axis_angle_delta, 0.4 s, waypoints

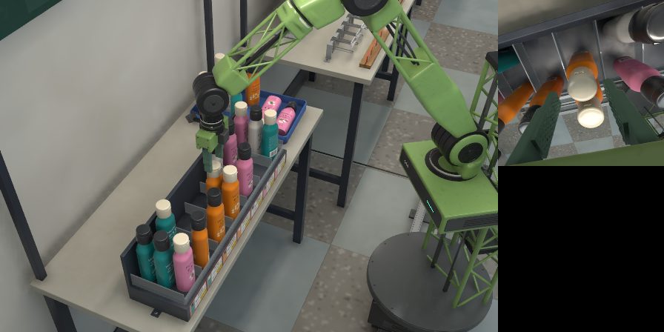R 849 39 259, 0 0 -100, -56 -83 0, 58. Base. Camera 960 1293 1374, -13 -73 -67, -99 17 0

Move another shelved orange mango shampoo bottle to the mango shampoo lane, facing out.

position: 2.2 6.3 2.5; rotation: -0.01 -0.02 1.00 0.7
base: 0.0 0.0 0.0
